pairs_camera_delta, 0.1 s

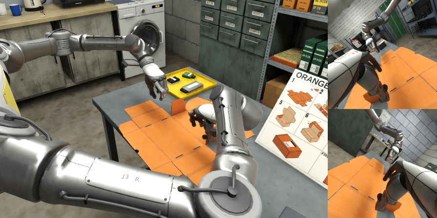R 120 78 906, -13 66 74, -51 -68 52, 27, tips 15 21 122, 17 80 123, 7 47 80, -11 43 71. L -25 -42 1095, 19 93 31, -51 -18 84, 27, tips 15 -21 122, 17 -81 123, 7 -47 80, -11 -44 71. Base. Camera 667, -3 -84 -55

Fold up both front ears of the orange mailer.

R: position x=-27 y=+31 z=-27 rotation rx=-1.7 ry=-0.1 rz=-0.9 grip=+1 thumb thumb_x=+0 thumb_y=+0 thumb_z=+0 index index_x=-1 index_y=+0 index_z=+0 middle middle_x=+0 middle_y=+0 middle_z=+0 ring ring_x=+0 ring_y=+0 ring_z=+0 | L: position x=-47 y=+14 z=+0 rotation rx=+1.6 ry=-0.6 rz=+1.2 grip=-1 thumb thumb_x=+0 thumb_y=+1 thumb_z=+0 index index_x=-1 index_y=+0 index_z=+1 middle middle_x=+0 middle_y=+0 middle_z=+0 ring ring_x=+0 ring_y=+0 ring_z=-1 | base forward=+0 left=+0 turn_left=+0.0
